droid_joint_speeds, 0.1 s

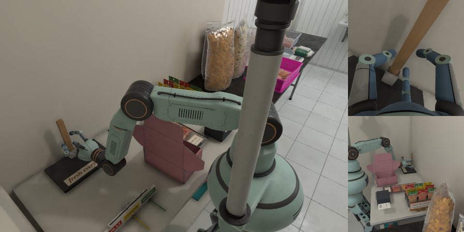R joints -31 75 85 22 -77 82, 667 317 106, 98 18 2, 18 -98 0, 51, tips 0 -33 147, 29 17 147, -29 17 147. Torso joints 319. Base. Camera -147 589 837, 49 -61 -62, -77 -64 1

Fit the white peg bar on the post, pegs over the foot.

[0.00, 0.00, 0.00, 0.00, 0.00, 0.00, 0.65, 0.000, 0.000, 0.000, 0.000, 0.000, 0.000, 0.000, 0.000, 0.000, 0.000, 0.000, 0.000, 0.00]
